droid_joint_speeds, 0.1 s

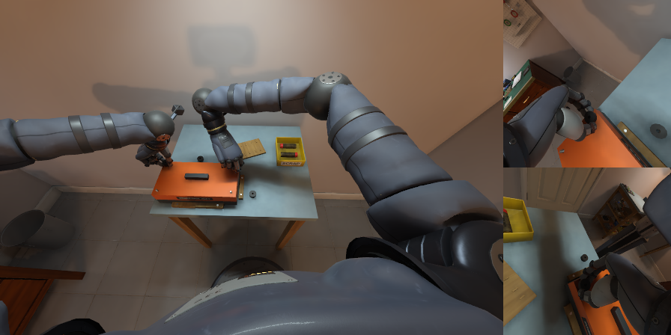R joints 90 8 -104 72 115 -101 -139, 479 -41 84, 7 3 -100, -93 -37 -8, 17, tips 15 30 125, 24 62 126, 6 62 125, -10 40 61, -21 39 56. L joints 96 33 -111 102 66 -92 131, 544 196 84, -4 -7 -100, -51 -86 8, 18, tips 15 -29 125, 24 -62 125, 6 -61 125, -10 -41 62, -21 -39 55. Torso joints 703. Base. Head -14 55. Camera 120 -17 564, 56 -14 -82, -24 -97 0

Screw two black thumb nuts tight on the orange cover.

[-0.07, 0.44, 0.05, 0.18, 0.46, 0.83, 1.66, 0.98, 0.010, 0.020, -0.010, 0.001, -0.014, -0.009, 0.000, 0.000, 0.000, 0.001, -0.001, -0.010, 0.000, 0.000, 0.000, 0.21, 0.50, -0.37, 0.47, -0.63, 1.25, -1.70, 0.97, 0.000, 0.000, 0.000, 0.000, 0.000, 0.000, 0.000, 0.000, 0.000, 0.001, 0.001, -0.016, 0.000, 0.000, 0.000, 0.020, 0.000, 0.000, 0.00, 0.00, 0.00]
